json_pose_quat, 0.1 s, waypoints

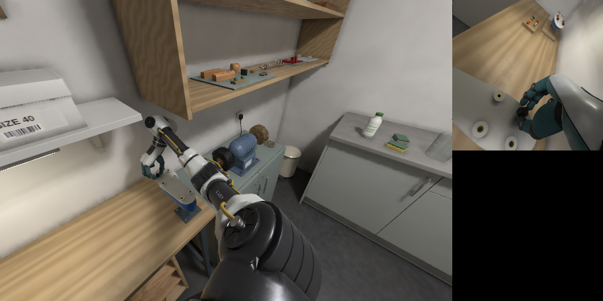R 508 -436 1025, -1 0 -100, 36 93 0, 18, tips 15 29 124, 24 63 126, 7 63 126, -10 40 66, -22 39 60. Base. Camera 29 -86 1535, 31 -74 -60, -92 -39 1
{"arm": {"position": [0.508, -0.436, 1.025], "rotation": [0.005, -0.180, -0.984, 0.000], "gripper": 0.018, "thumb": [0.015, 0.029, 0.124], "index": [0.024, 0.063, 0.126], "middle": [0.007, 0.063, 0.126], "ring": [-0.010, 0.040, 0.066], "little": [-0.022, 0.039, 0.060]}, "base": [0.000, 0.000, 0.000]}

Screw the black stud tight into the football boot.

{"arm": {"position": [0.507, -0.436, 1.025], "rotation": [0.005, -0.190, -0.982, 0.000], "gripper": 0.013, "thumb": [0.015, 0.032, 0.124], "index": [0.024, 0.059, 0.126], "middle": [0.007, 0.060, 0.125]}}
